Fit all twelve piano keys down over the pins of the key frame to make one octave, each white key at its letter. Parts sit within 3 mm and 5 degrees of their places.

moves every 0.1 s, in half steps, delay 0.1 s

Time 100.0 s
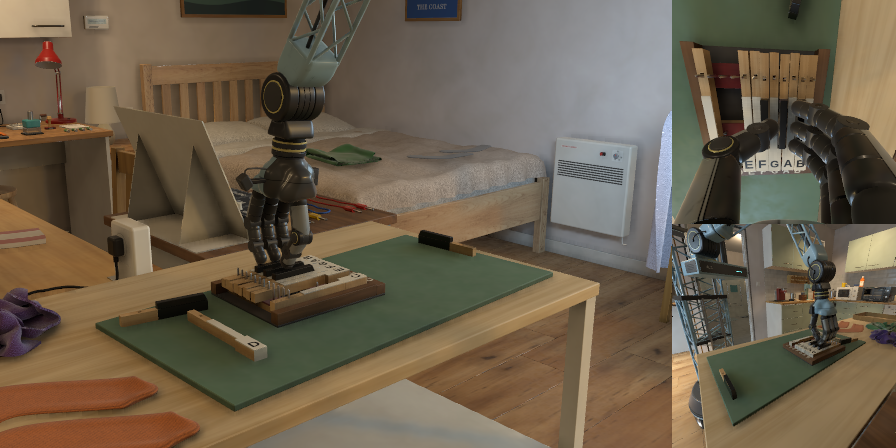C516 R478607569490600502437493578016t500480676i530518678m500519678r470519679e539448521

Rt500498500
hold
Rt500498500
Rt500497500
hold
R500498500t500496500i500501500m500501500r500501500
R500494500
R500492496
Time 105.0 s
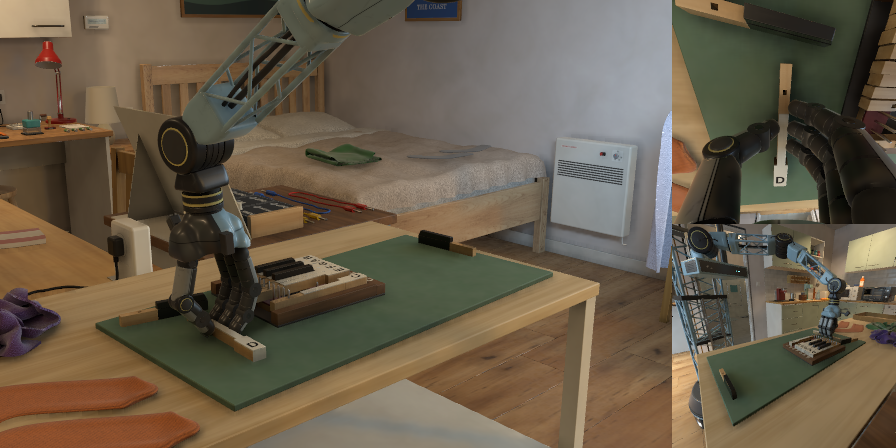C516 R455618520505600504577494564009t500482676i530514678m500514678r470514678e532485463

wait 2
R500484500
R500466500
R502448502500496502500
R508438508498490502500e504452490
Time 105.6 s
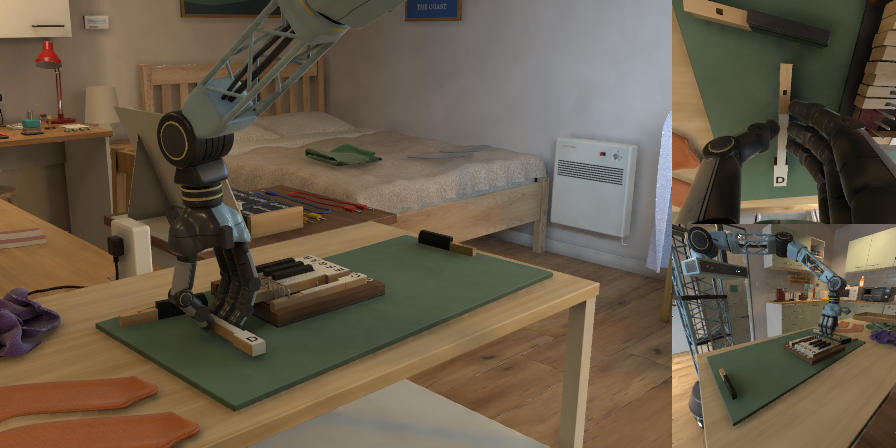C516 R455614520505600504576494564009t500482676i530514678m500514678r470514679e532479461

R520444520498472502500e506440498
R534458534498454502500
R542478544498442504500e502420548
R546492548496438504500e502410586
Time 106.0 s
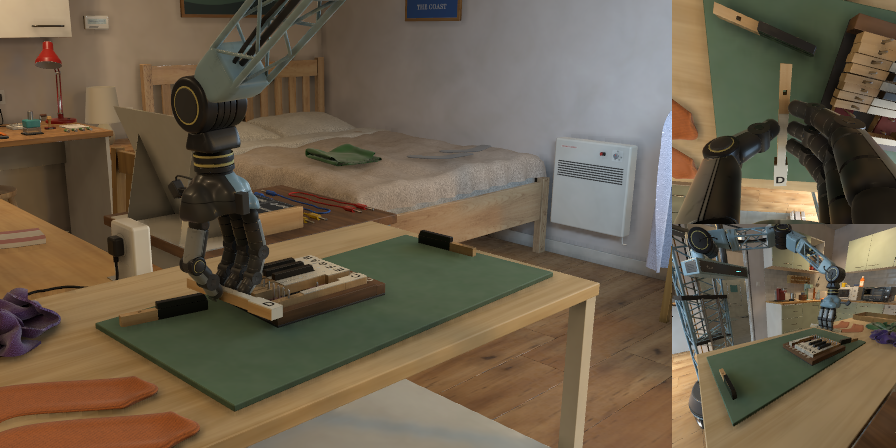C516 R459604524502600504562496578009t500482676i530514678m500514678r470514679e533469462

R546498548496438502500e504414610
R546498546496436502500e508428606
R546498546494434502500
R546500548494434502500
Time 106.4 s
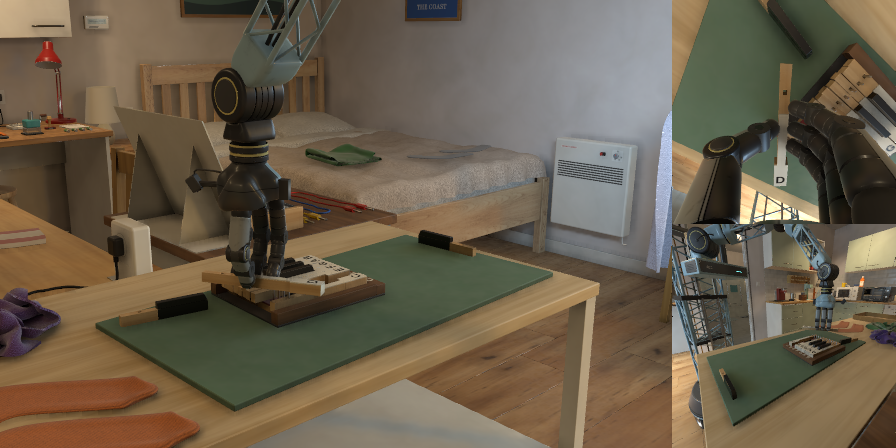C516 R469603534498600501519499598009t500482676i530514678m500514678r470514679e534451483

R548504552494432502500
R552508554494430502500
R548508550492432500500
R542512544494442498500
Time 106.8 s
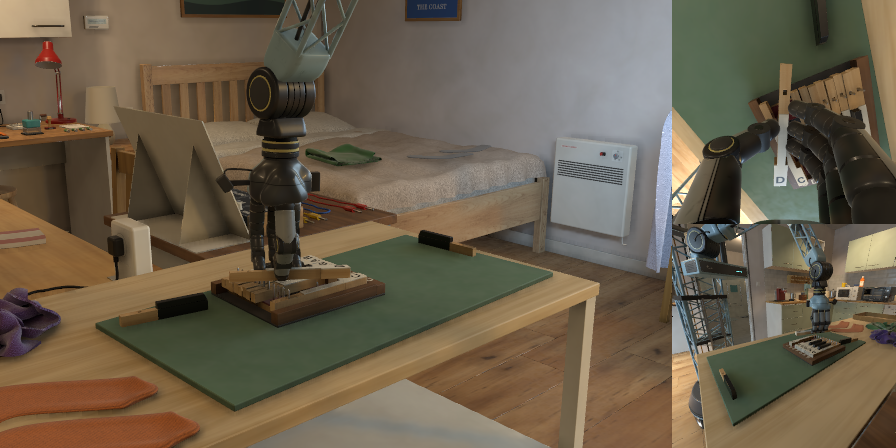C516 R480604545497600496468503595009t500482676i530514678m500514678r470514679e538443503

R530510534496456500500
R518506518496476500500
R508500508498490498500
hold
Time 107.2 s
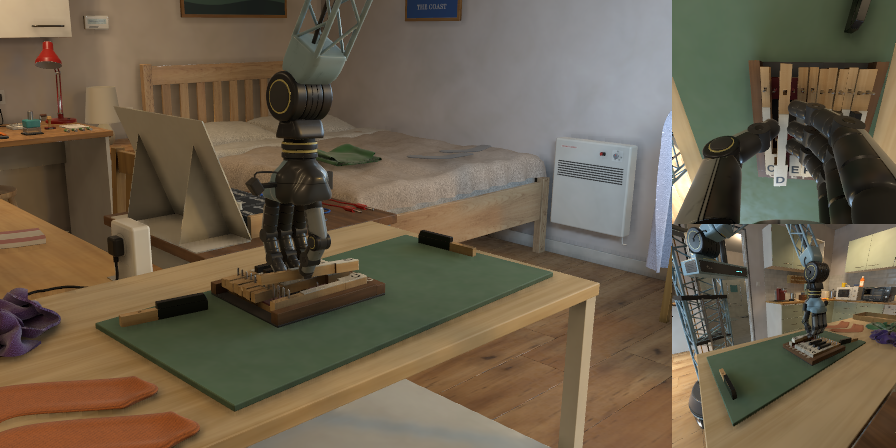C516 R487606552499600492438506578009t500482676i530514678m500514678r470514679e540442517

R500500500
hold
hold
hold
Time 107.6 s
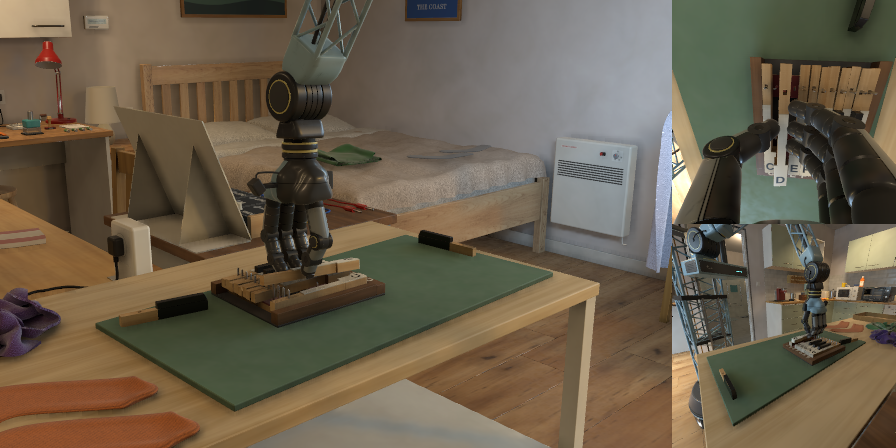C516 R487606552500600492437506578009t500482676i530514678m500514678r470514679e540442517

hold
hold
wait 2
R500502500
R500504500502498500500
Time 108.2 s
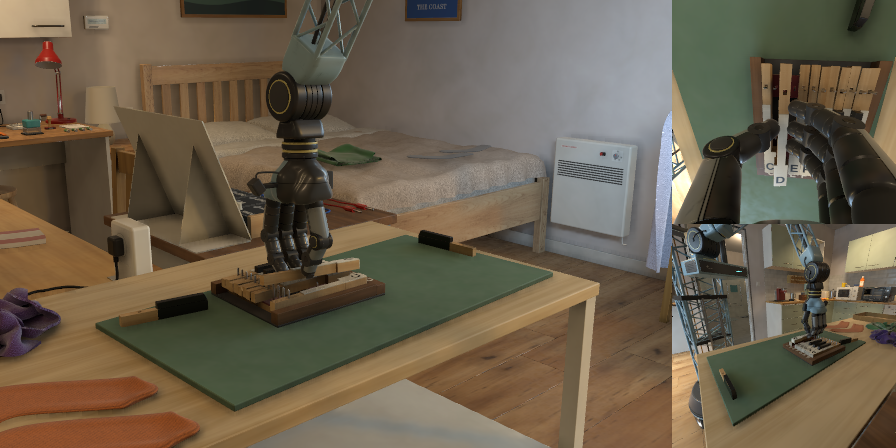C516 R487606552500600492437507578009t500482676i530514678m500514678r470514679e540442517

R502504500
R502506500
R500508500
R498508502500498500500
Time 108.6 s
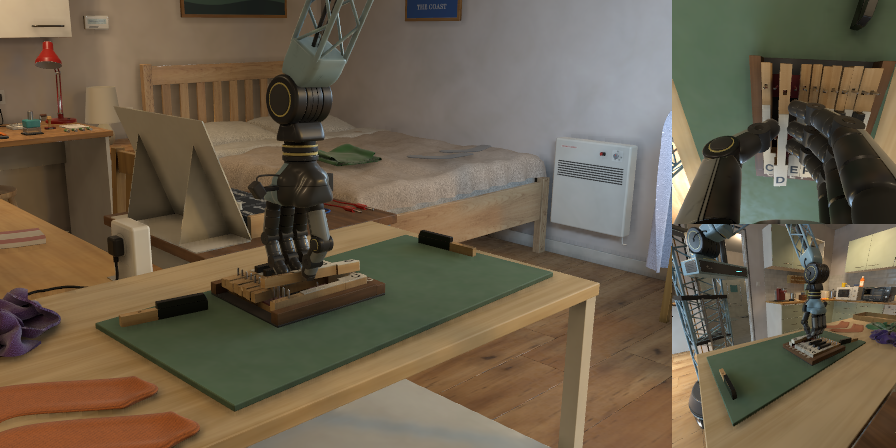C516 R487608552500600493437506577009t500482676i530514678m500514678r470514679e540444517

R500506500504496502500
R504506498508498508500
R506504496510502514500
R506502496510502516500
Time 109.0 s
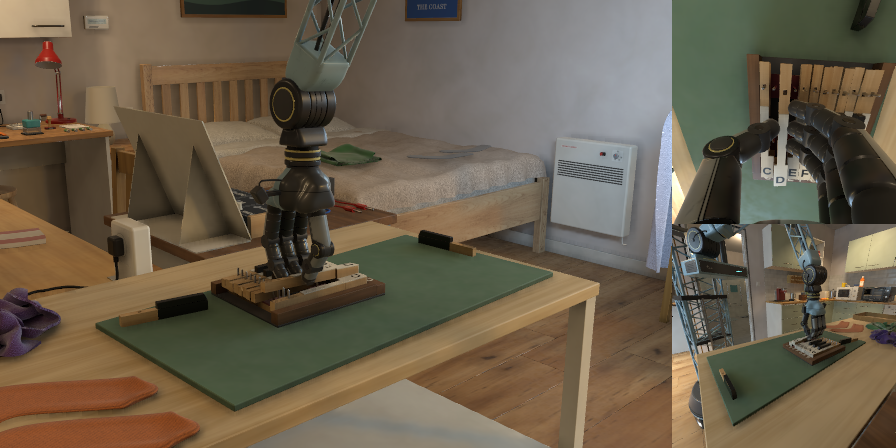C516 R488609552495600497436499577009t500482676i530514678m500514678r470514679e540442516

R504502498508502514500t500505498i500497499m500498500r500497499
Rt500501500i500499500m500499500r500499500
Rt500499500i500501500m500501500r500501500
hold
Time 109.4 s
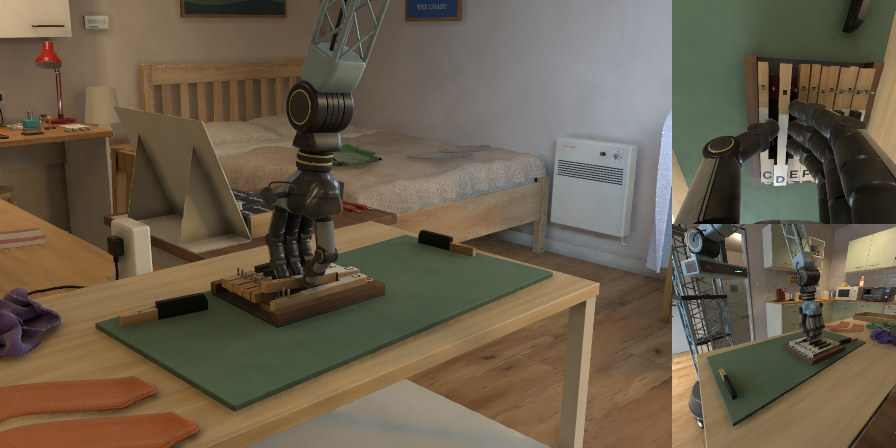C516 R488610552489599501437492577010t500481676i530514679m500515678r470514679e542439518

Rt500499500i500501500m500501500r500501500
Ri500501500m500501500r500501500
Rt500496500i500504500m500504500r500504500
hold
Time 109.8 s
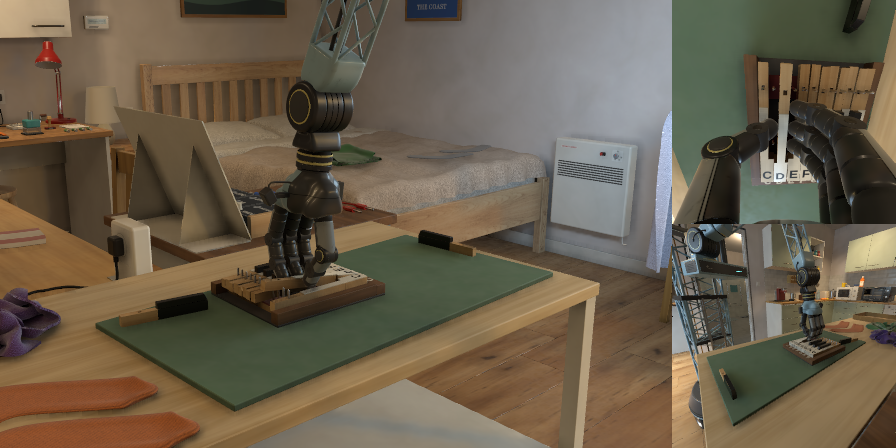C516 R488610552489599501437492577013t500480676i530516679m500516678r470516679e542439518

Rt500498500i500504500r500504500
hold
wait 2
R500494500t500502500i500499500m500499500r500499500
R500488500
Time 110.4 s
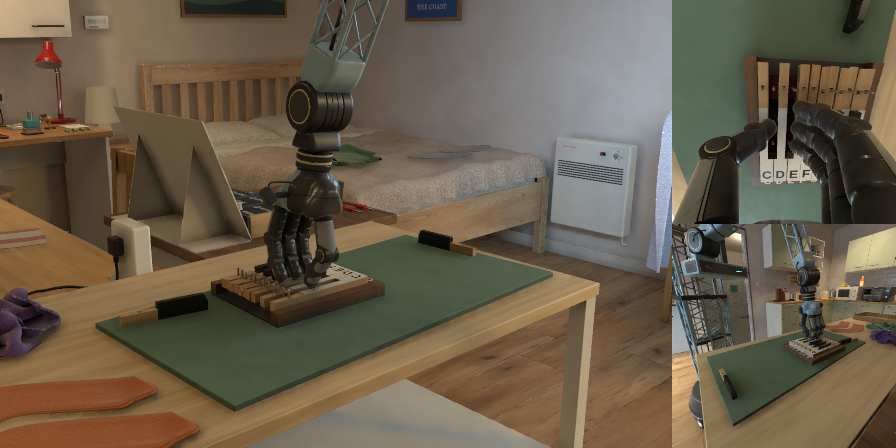C516 R488609552489599501437492577019t500477676i530520679m500519678r470520679e542439518

R498482500
R490480498r500499499
R468482492500502500500e490504462
R442486488502504498500e480522444
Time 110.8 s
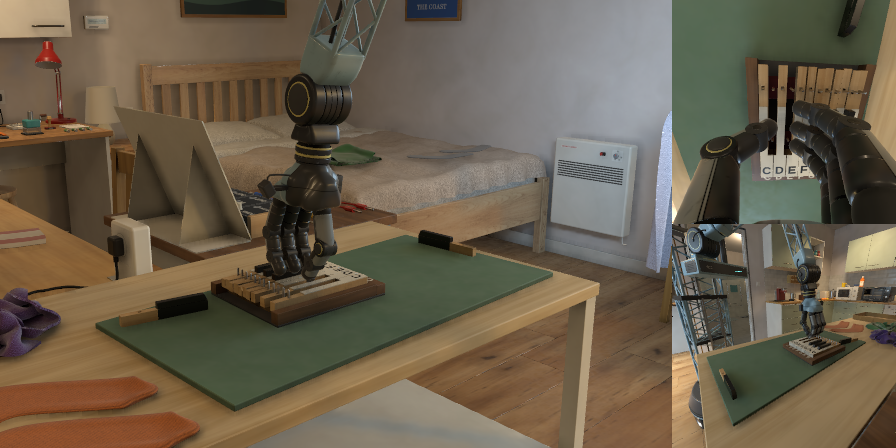C516 R486606551489599501437492577016t500479676i530519679m500518678r470519678e542438514

R414492480502506496500
R394498478502508494500
R386502476504508494500
R386504474504508496500
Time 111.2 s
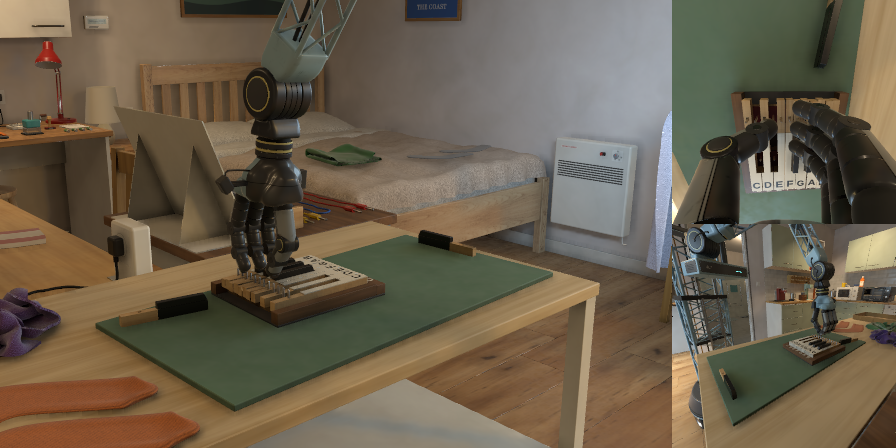C516 R470604548492600502440493580016t500479676i530519679m500518678r470519678e537446504

R392510476502508498500
R402518482502508498500
R418524484502506498500
R434524486502504500500
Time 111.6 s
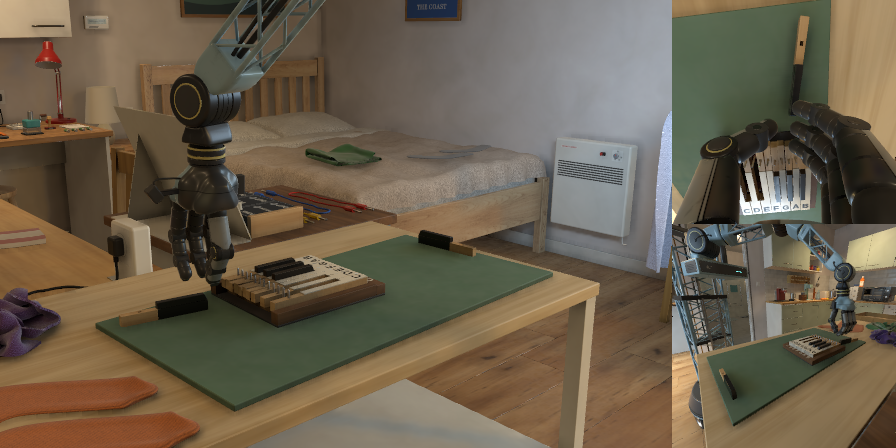C516 R444607543496600504445494584016t500479676i530519679m500518678r470519678e530472497

R458516492502504500500
R480508498
R492502500
hold
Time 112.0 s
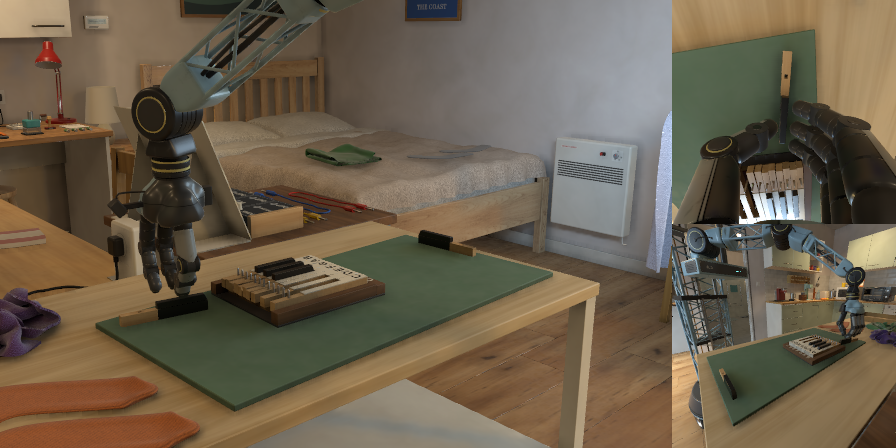C516 R436610541498600505447494585016t500479676i530519679m500518678r470519678e529481498

hold
hold
hold
hold
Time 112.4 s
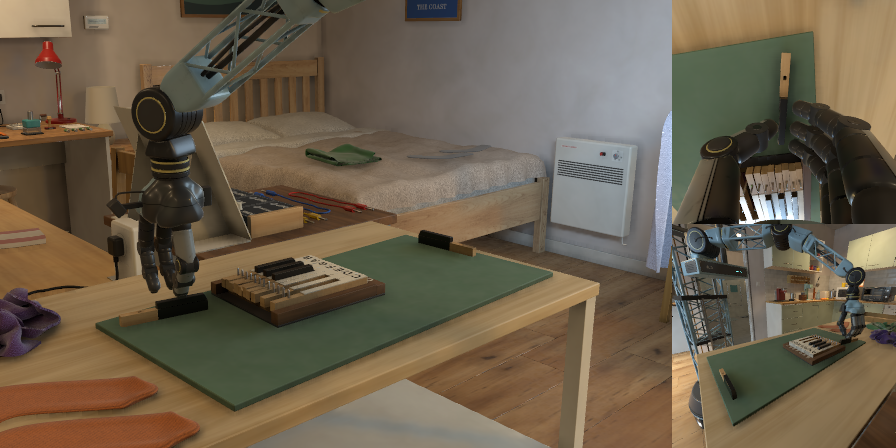C516 R436610541497600505447494585016t500479676i530519679m500518678r470519678e529481498

hold
R502504500
R502512498500502500500
R502522498
R500526500
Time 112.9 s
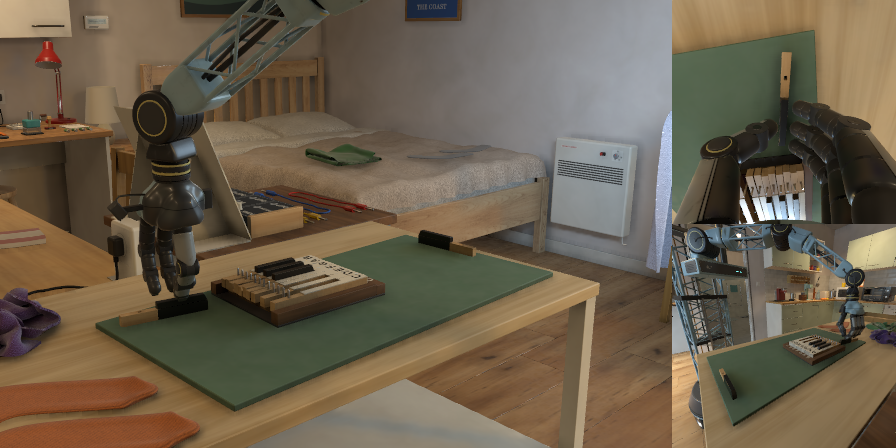C516 R436612541497600505448494585016t500479676i530519679m500518678r470519678e529483498

R500522502
R500514502
R500506500
hold
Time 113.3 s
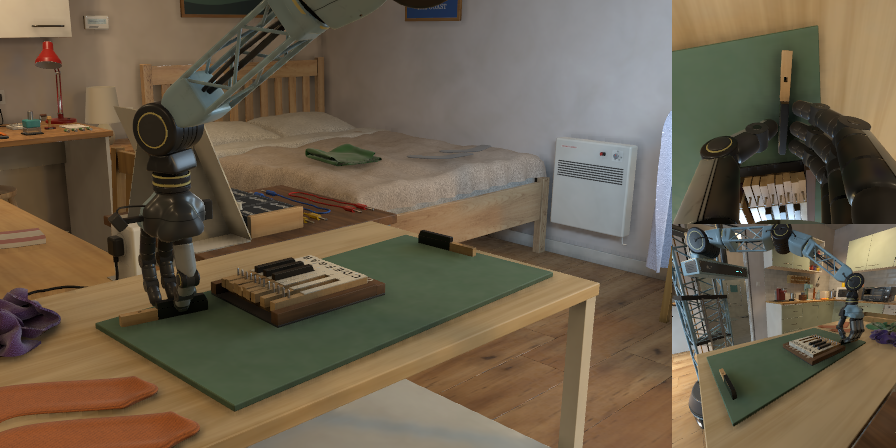C516 R436616541497600505448494585016t500479676i530519679m500518678r470519678e529486499

Rt500502500i500497500m500498500r500498500
Rt500505500i500494500m500495500r500495500
R500500500t500505500i500494500m500495500
Rt500505500i500494499m500495500r500495500
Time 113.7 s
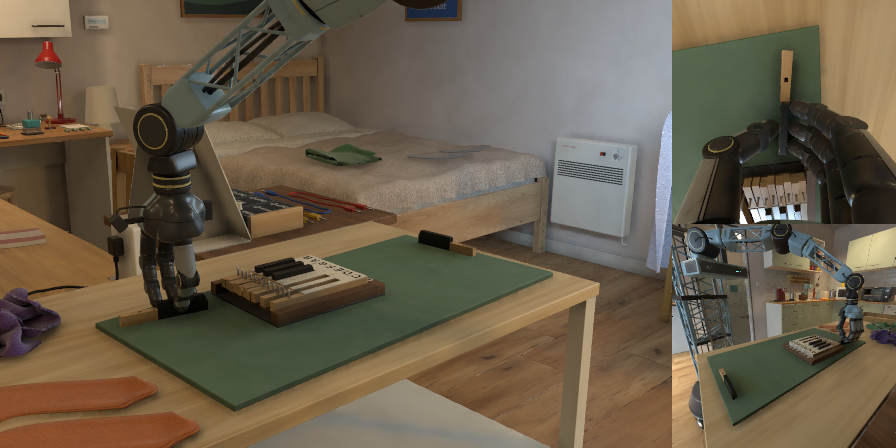C516 R436616541497600505448494585009t500482676i530515679m500515678r470515678e529486499

Rt500501500i500498499m500499500r500495500
Rt500504498i500497499m500498499r500499499
Rt500508496i500496498m500497498r500498498
Rt500511495i500494498m500495498r500496498
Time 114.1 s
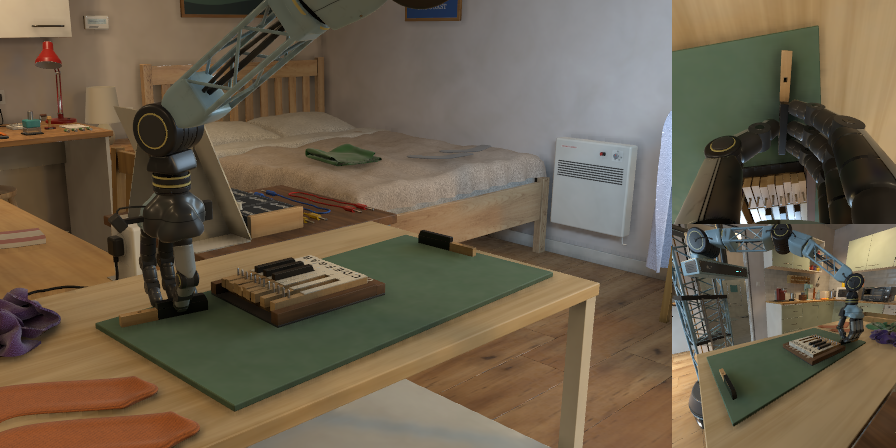C516 R436616541497600505448494585008t500483676i530514678m500514678r470514678e529486499

hold
Rr500495498
hold
hold
R500484500
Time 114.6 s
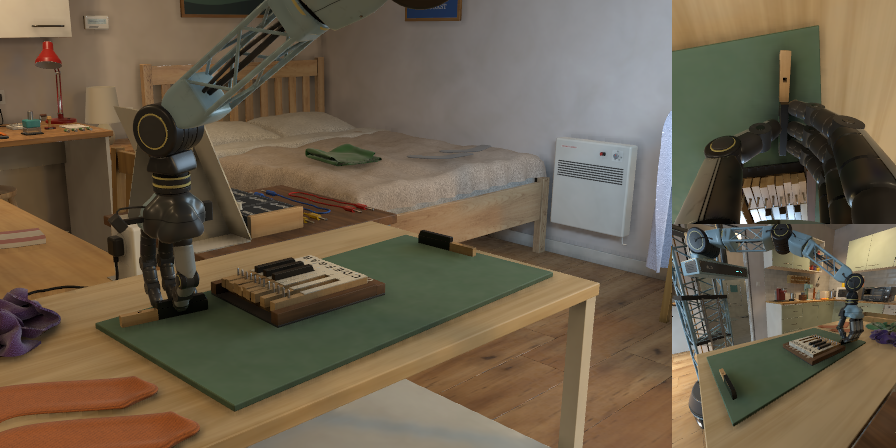C516 R436616541497600505448494585007t500484675i530513678m500514678r470514678e529486499

R502466500
R504448500
R510440504
R532444510500498500500e506424482
